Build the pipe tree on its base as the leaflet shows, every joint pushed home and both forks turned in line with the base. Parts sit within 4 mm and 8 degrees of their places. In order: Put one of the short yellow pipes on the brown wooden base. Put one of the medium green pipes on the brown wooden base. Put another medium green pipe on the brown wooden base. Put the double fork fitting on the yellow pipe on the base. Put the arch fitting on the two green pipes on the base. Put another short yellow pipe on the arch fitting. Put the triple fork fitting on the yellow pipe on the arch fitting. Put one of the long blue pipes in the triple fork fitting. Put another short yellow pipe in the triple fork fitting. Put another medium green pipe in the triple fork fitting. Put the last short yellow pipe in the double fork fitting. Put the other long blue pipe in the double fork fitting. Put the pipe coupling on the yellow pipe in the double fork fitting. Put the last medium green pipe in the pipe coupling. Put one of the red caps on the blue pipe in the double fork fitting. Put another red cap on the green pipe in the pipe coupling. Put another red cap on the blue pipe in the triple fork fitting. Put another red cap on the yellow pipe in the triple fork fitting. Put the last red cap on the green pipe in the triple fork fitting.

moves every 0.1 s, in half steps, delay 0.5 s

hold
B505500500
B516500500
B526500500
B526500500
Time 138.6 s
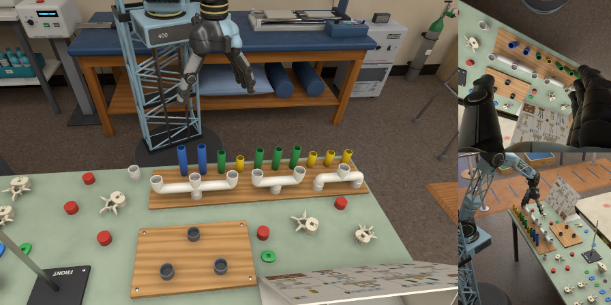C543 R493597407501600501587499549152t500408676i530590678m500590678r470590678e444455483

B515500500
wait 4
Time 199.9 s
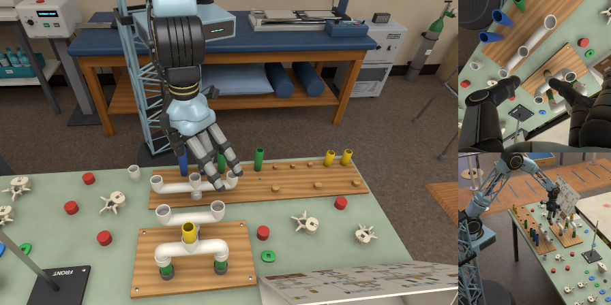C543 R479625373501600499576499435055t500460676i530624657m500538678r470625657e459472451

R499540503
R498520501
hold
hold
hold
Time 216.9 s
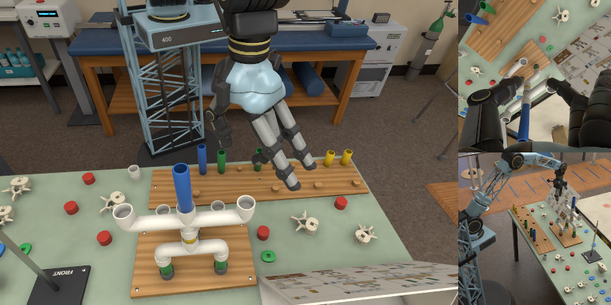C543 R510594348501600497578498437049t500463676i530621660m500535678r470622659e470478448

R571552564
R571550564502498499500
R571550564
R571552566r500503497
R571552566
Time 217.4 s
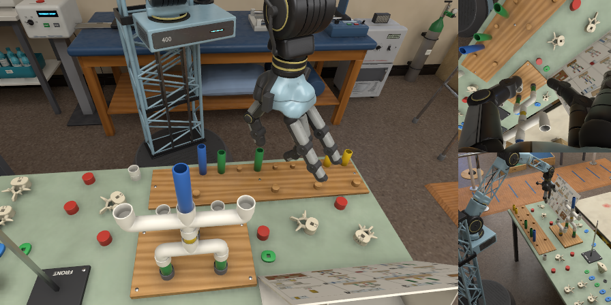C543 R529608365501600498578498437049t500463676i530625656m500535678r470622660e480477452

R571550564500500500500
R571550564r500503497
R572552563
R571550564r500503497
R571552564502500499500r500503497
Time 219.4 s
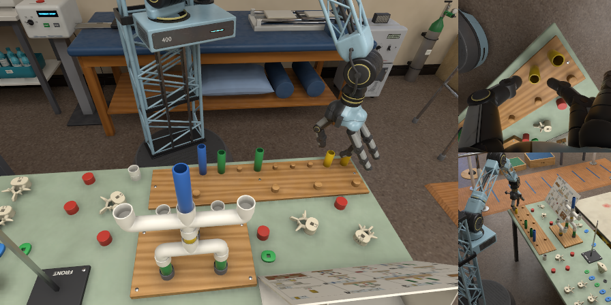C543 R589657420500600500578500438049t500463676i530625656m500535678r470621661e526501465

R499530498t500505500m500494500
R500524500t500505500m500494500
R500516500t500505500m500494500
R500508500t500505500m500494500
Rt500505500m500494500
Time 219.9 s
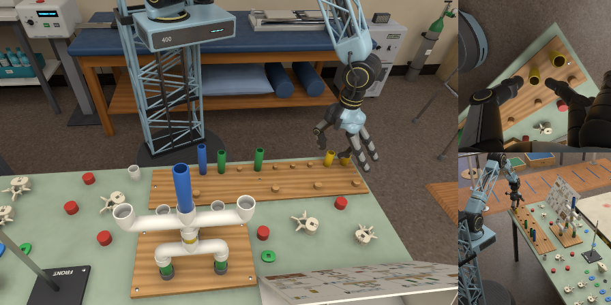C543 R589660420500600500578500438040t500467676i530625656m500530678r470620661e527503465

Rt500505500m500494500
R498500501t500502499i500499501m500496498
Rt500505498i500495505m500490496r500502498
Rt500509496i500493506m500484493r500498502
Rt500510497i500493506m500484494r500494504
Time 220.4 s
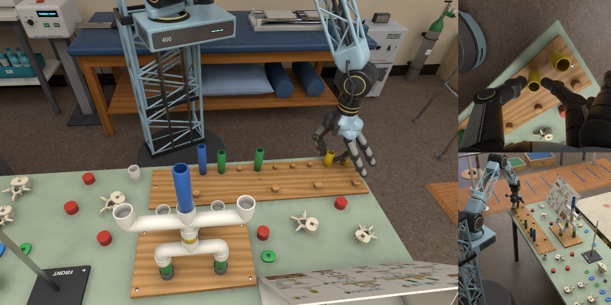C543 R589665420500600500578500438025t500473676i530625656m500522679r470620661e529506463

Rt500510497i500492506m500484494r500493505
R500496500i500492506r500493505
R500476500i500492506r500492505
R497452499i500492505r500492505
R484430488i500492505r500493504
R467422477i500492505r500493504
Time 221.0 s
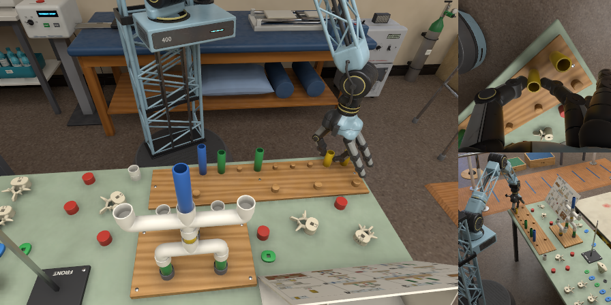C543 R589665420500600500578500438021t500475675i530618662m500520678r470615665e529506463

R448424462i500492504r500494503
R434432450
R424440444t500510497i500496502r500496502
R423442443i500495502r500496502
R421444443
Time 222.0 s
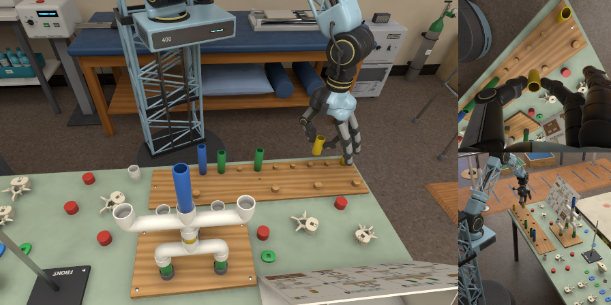C543 R568636404501600500578499438021t500475675i530597675m500520678r470597675e509486462

R421446443
R422446441
R422446441
R421446443
R421446443
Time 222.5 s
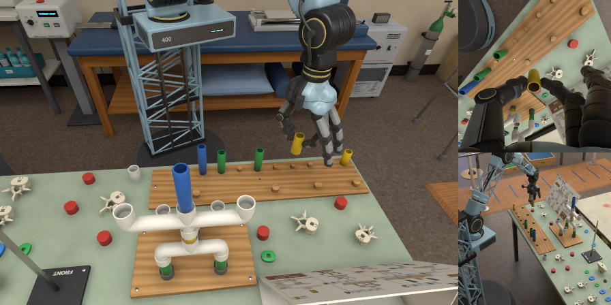C543 R549622390501600500578499438021t500475675i530595676m500520678r470596676e493478459

R421446443
R421446441
R421446441
R421446443
R421446443
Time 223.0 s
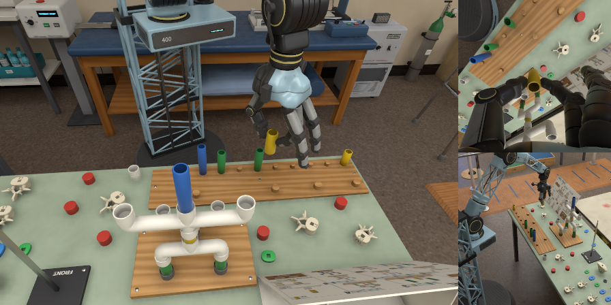C543 R525606372501600500578499438021t500475675i530595676m500520678r470596676e479473457

R421446443
R422446441
R422446441498502501500
R421448443
R419448444
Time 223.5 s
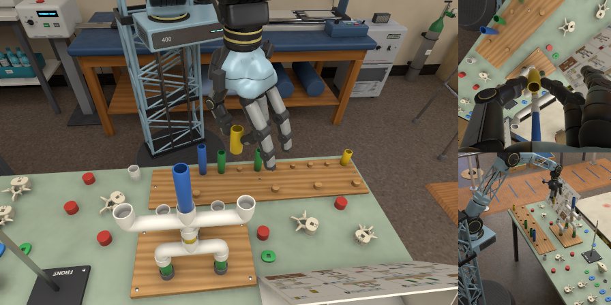C543 R504591356501600500578499438021t500475675i530595676m500520678r470596676e467471454

R421452441
R417464438
R416482439
R423518443
R434554450
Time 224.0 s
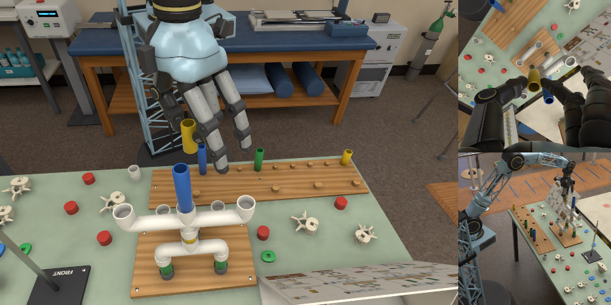C543 R483576340501600499578498437021t500475675i530595676m500520678r470596676e458473450

R458576465
R478582482
R492566496
R500546500
R501522502
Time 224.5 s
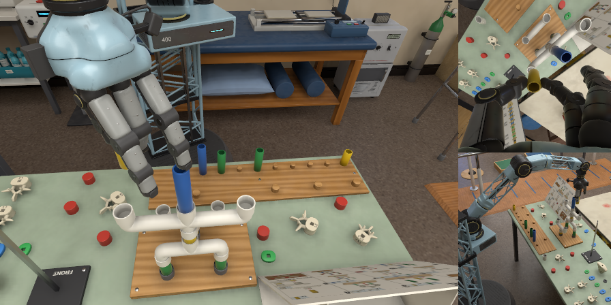C543 R461573324501600499578499437021t500475675i530595676m500520678r470596676e450482440

R500508500
R500500500
hold
hold
R500510500
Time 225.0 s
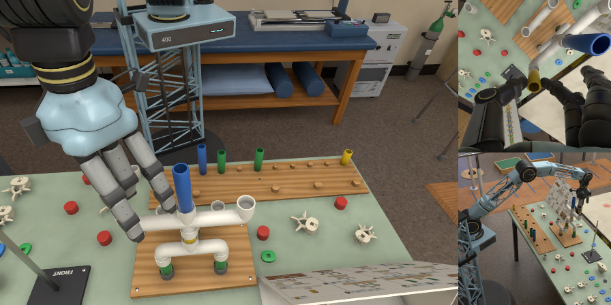C543 R456590320501600499578499437021t500475675i530595676m500520678r470596676e447490433

R500520500
R500524500
R500518500
R500516500
R500518500
R500518500
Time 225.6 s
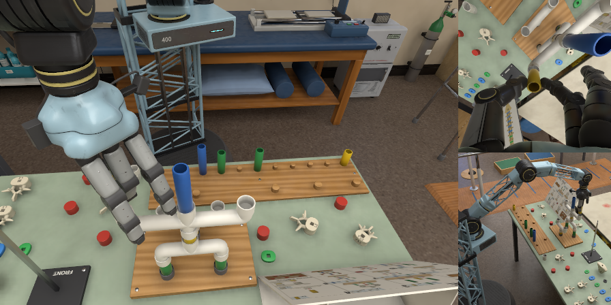C543 R456591320501600499578498437021t500475675i530595676m500520678r470596676e447491432

R500516500
R500516500
R500516500
R500510500
hold
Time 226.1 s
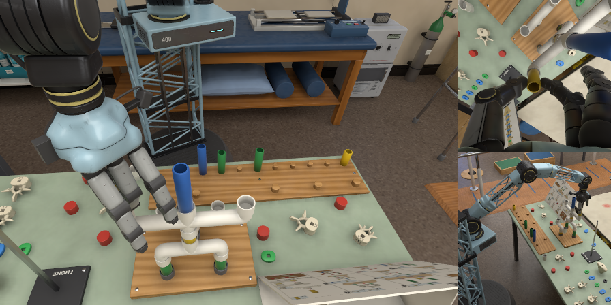C543 R456597320501600499578499437021t500475675i530595676m500520678r470596676e447492431

hold
R501500502t500508498m500488496r500499500
R501498502t500503499m500496499
Rt500499500m500501500r500501500
R500498500r500501500
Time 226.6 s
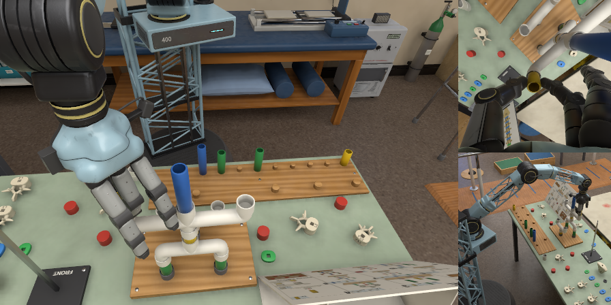C543 R456601320501600499578499437021t500475675i530595676m500520678r470596676e447494430

R500498500t500499500
R500494500t500499500m500500499
R500480500t500497500m500503500
R501458502t500492500i500510495m500509500r500509495
R502432508t500489500i500519489m500512500r500516491
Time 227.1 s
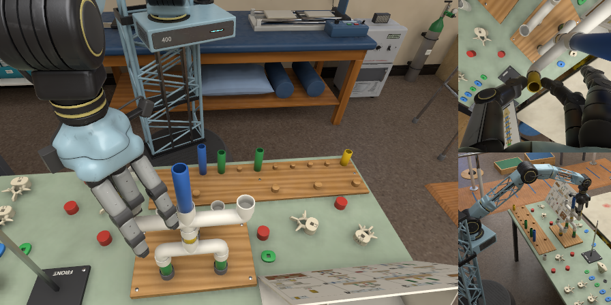C543 R456601320501600499578498437024t500474676i530595676m500521678r470596676e447493430

R508414518i500520488m500510500r500520487
R520418542t500495500i500518487r500518487
R532436568i500511492r500513490
R540462586i500508494r500509493
R543486596i500505496
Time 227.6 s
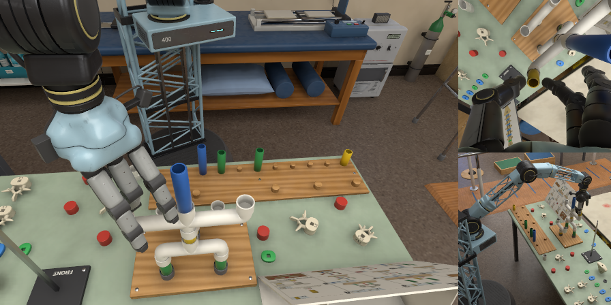C543 R456594321501600499578498437034t500469676i530600674m500527678r470600674e447492432

R545504597
R545514597
R543520597i500501499
R543522597
R543524596
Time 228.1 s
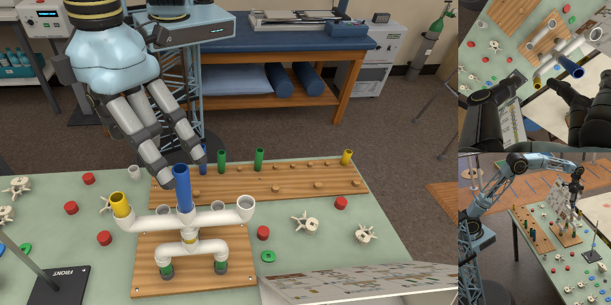C543 R463578337501600498578498437048t500463676i530623659m500534678r470624658e449476446

R545524595
R545524595
R543526596
R542538592
R539548584
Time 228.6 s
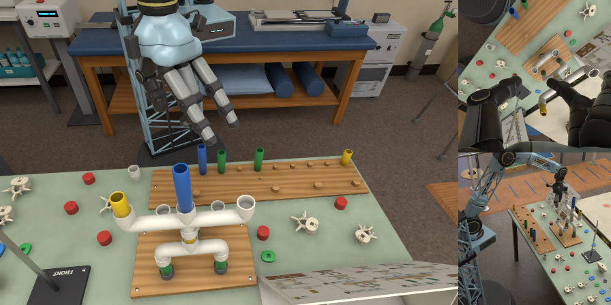C543 R475583363501600498578498437048t500463676i530624657m500534678r470624657e453462464

R537562576503498501500
R532574569
R527586559502500499500
R521592548
R518598536
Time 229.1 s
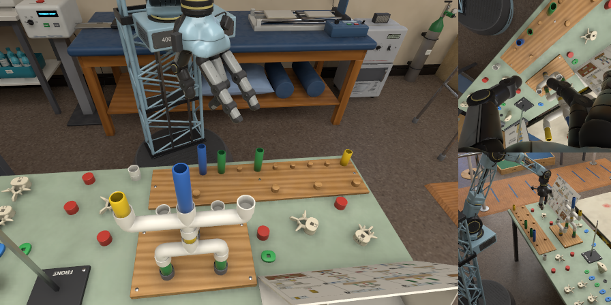C543 R487592389501600498578499437048t500463676i530624657m500534678r470624657e456454478

R515602529
R511606522
R507604515
R503596510
R502584506
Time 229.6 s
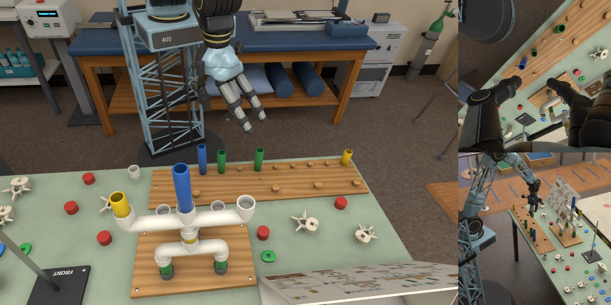C543 R494614405500600500578500437048t500463676i530624657m500534678r470624657e462456476

R501564502
R500542500
R500520500
hold
hold
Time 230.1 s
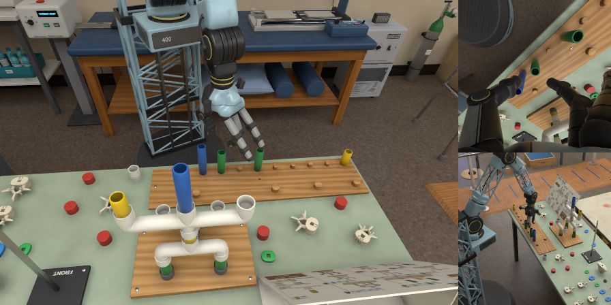C543 R497642410500600500578500437048t500463676i530624657m500534678r470624657e471468460

hold
R501508497t500501500m500498500
R503518495t500505500m500495500
R503526497
R500530500t500505500m500495500
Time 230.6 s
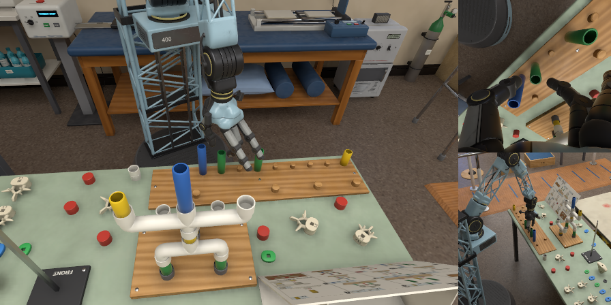C543 R497650410500600500578500437048t500463676i530624657m500534678r470624657e475475453

R500524500t500505500m500495500
R500516500t500505500m500495500
R500508500t500505500m500495500
Rt500505500m500495500
Rt500504500m500495500
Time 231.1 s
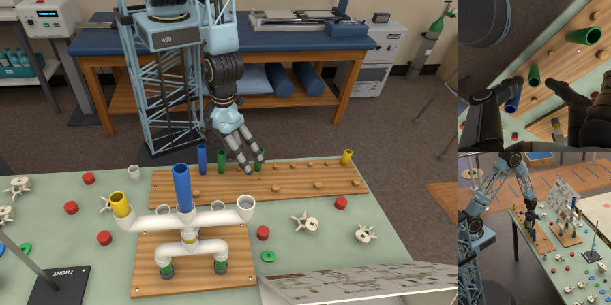C543 R497654409500600500578500437041t500466676i530624657m500530678r470624657e476477451

Rt500504500m500495500
Rt500504500m500495500
Rt500502499i500499501m500496498
Rt500506498i500495504m500490496r500497503
Rt500509497i500493506m500484494r500493506
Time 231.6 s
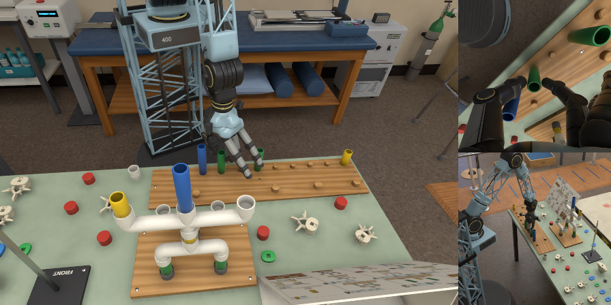C543 R497657409500600499578500437027t500473676i530624657m500523678r470624657e477480448

R500496500t500510496i500492506r500491508
R500478500t500511497i500492506r500492506
R499456498i500492506r500492506
R501434489i500492505m500485494r500493505
R504422473i500492505
R508420451i500492505m500484494
R509422434i500492505r500501499
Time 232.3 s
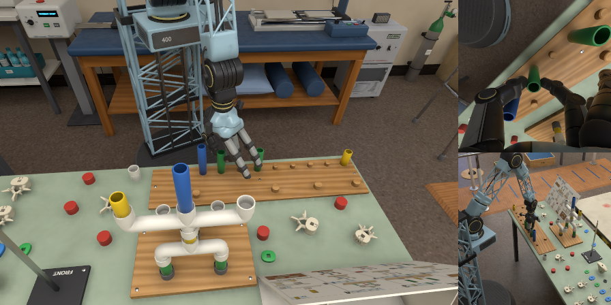C543 R497657409500600499578500437021t500475676i530618662m500520678r470619662e477480448

R510426426i500492504
R513428422i500492504
R513430420i500493504
R512434419
R512434419
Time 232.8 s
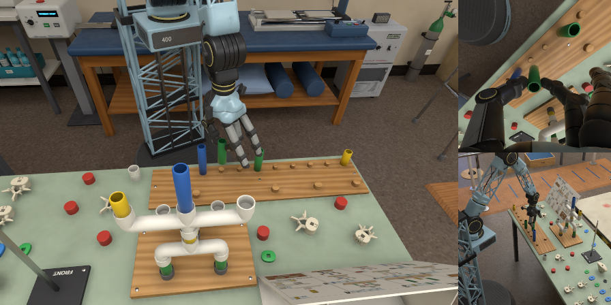C543 R498639404500600499578499437021t500476676i530607670m500520678r470606671e471470457

R512432419
R513432420
R513434420498500501500
R512434419
R512434419
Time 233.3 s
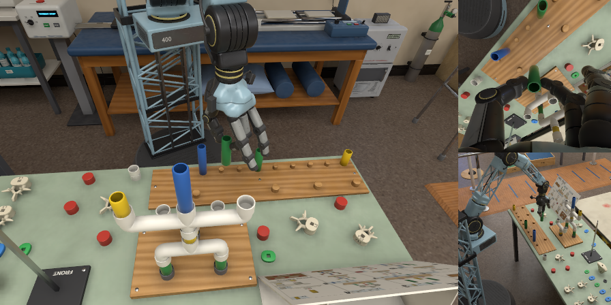C543 R501620383500600500578500437021t500476676i530596676m500520678r470603673e467469458

R512434419
R513436420
R514436418
R513440416
R512456419
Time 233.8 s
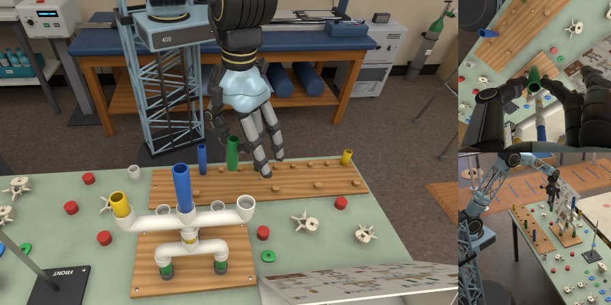C543 R505601360500600499578500438021t500476676i530595677m500520678r470603674e467472453

R512474427
R509500449
R504520473
R501518491
hold
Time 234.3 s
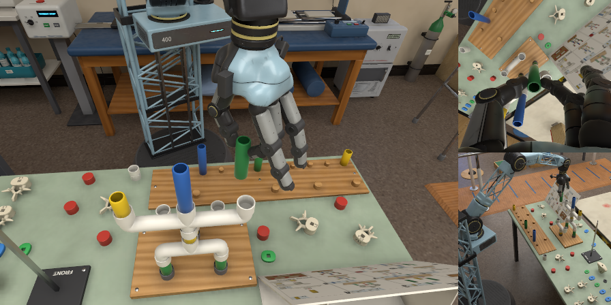C543 R509583338500600499578499438021t500476676i530595677m500520678r470603674e469482443

hold
R500512500
R500522500
R500524500
R501518502
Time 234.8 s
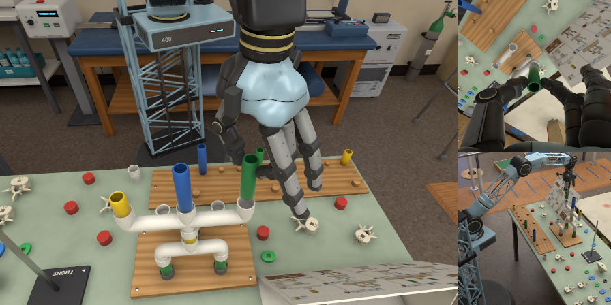C543 R511583326500600500578500438021t500476676i530595677m500520678r470603674e472493434

R500518500
R500518500
R498518501
R498516501
R500516500
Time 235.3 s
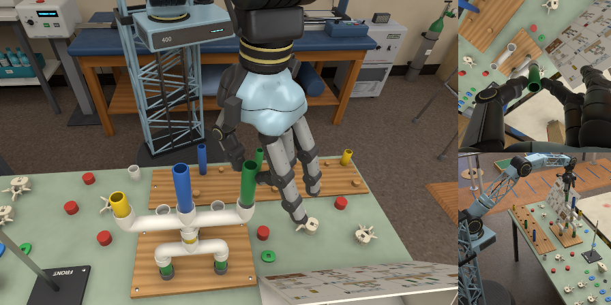C543 R511586326500600499578499438021t500476676i530595677m500520678r470603674e472494434

R500516500
hold
hold
R500500500
hold
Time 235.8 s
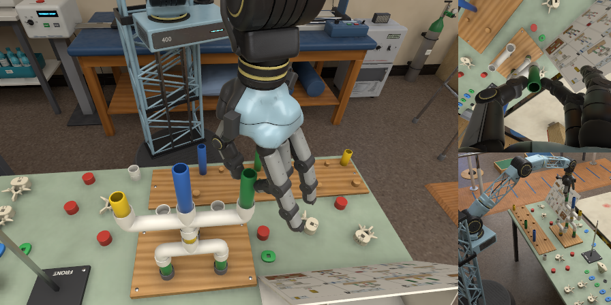C543 R510591327500600499578499438021t500476676i530595677m500520678r470603674e472495433

hold
hold
R500498500t500505498m500492497r500503498
R500496500t500501500m500499500r500501500
Rt500499500m500501500
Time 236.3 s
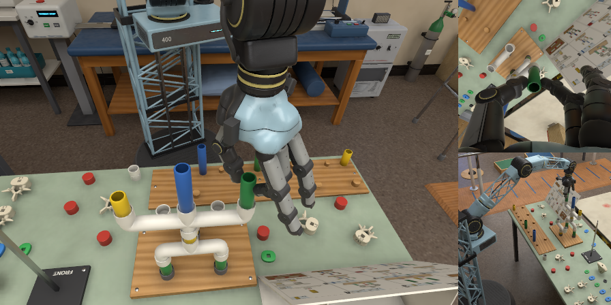C543 R510593327500600499578499438021t500476676i530595677m500520678r470603674e472496433

Rt500499500
R500498500t500499500m500500499
R500494500t500499500i500502499m500501500
R500478500t500495500i500505497m500506500r500503498
R504464505t500490500i500517491m500511500r500512492
R522472524t500489500i500519489m500512500r500516488
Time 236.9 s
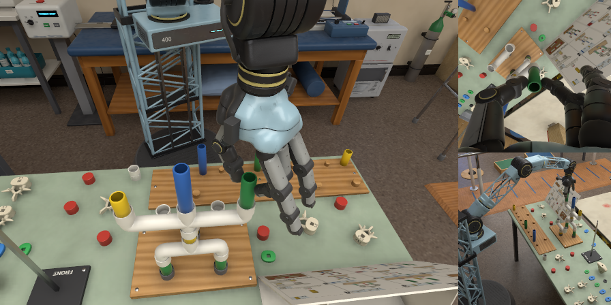C543 R511593326500600499578499438024t500475676i530595677m500522678r470603674e472496433

R546492546t500493500i500518489m500508500r500515488
R564516562i500511491r500510492
R568532569i500510492r500509492
R569546571i500507494
R568548569
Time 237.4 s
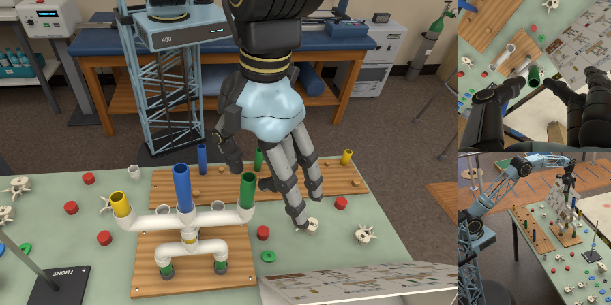C543 R511588327500600499578499438038t500468676i530605671m500529678r470610669e472494434

R568550569i500502498r500503497
R568548569i500503497r500503497
R567548567r500503497
R567550567r500503497
R568552569r500503497
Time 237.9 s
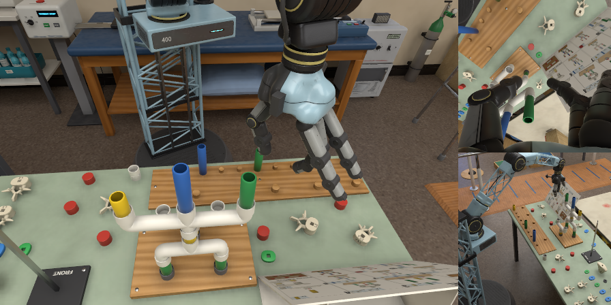C543 R528595345500600499578499438048t500463676i530623658m500535678r470620661e479487442

R568550569r500503497
R568548569r500504496
R567550567
R568550569r500506495
R568550569
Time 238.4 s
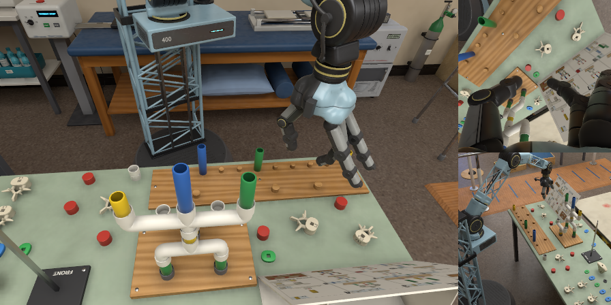C543 R547609364500600499578500437048t500463676i530622659m500535678r470617664e488485449

R568550569
R569550566r500505496
R569550566r500505496
R568550569r500505496
R568550569r500505496
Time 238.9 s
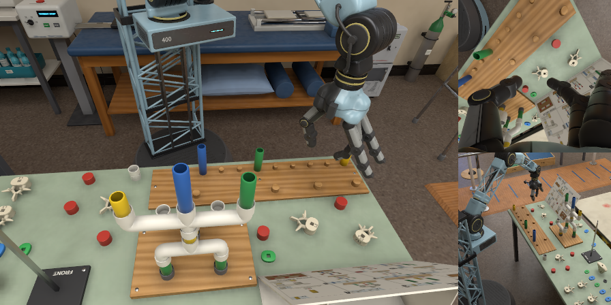C543 R565623382500600499578500437048t500463676i530622659m500535678r470616664e500487454

R566550569501500497500
R565552567
R564554564r500502498
R560552558
R549550549
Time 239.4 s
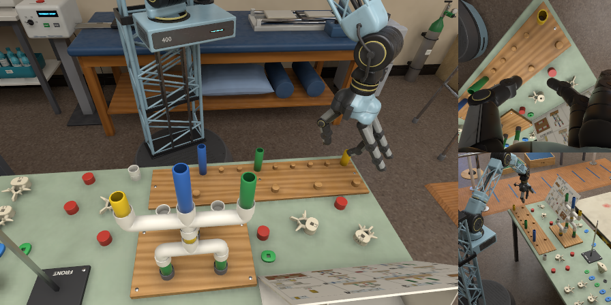C543 R584637401499600499578500437048t500463676i530622659m500535678r470622659e514494459

R531542532
R516534518
R506518506
hold
hold
